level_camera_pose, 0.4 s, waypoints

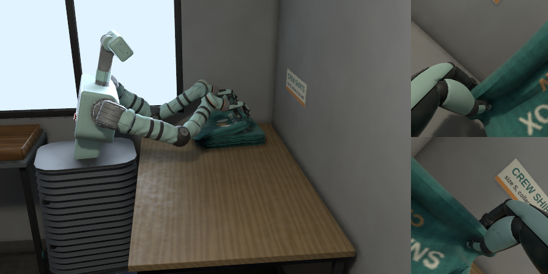R 193 710 1973, 54 83 11, 82 -56 17, 4, tips 13 28 105, 20 44 106, 2 45 107. L 151 709 2178, 55 83 10, -81 56 -16, 2, tips 12 -29 105, 17 -44 106, 3 -45 107. Base. Camera 856, 0 38 92, 100 0 0
R548677743554583511582444517004t500500500i500500500m500500500 L538677795555583510419556484002t500500500i500500500m500500500 B500500500

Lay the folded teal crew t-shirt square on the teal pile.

R553679744555583512581444517000t502522491i496485493m502490495 L543679796556582512419557484000t503479492i499516493m501509495
